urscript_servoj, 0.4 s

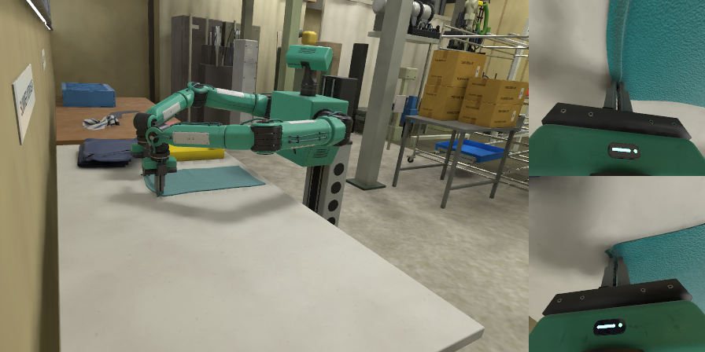R joints 99 15 -113 61 -71 74 -48, 747 -103 17, 1 4 -100, -100 1 -1, 4. L joints 91 17 -98 61 96 -83 -47, 742 98 16, 0 -3 -100, -100 2 0, 4. Torso joints 520. Base. Camera 1039 1312 513, -49 -81 -32, -87 49 9
servoj([1.7226, 0.2645, -1.9788, 1.0634, -1.2391, 1.2912, -0.8346]) # right
rq_move(245) # right
servoj([1.5905, 0.2909, -1.7077, 1.0633, 1.6719, -1.4415, -0.8268]) # left
rq_move(246) # left
set_torso([0.520])
set_base([0.000, 0.000, 0.0000])

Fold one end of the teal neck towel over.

servoj([1.7473, 0.2776, -1.9721, 1.0929, -1.2357, 1.3068, -0.8198]) # right
rq_move(247) # right
servoj([1.6084, 0.3098, -1.6967, 1.1044, 1.6723, -1.4535, -0.7955]) # left
rq_move(255) # left
set_base([0.000, 0.000, 0.0001])
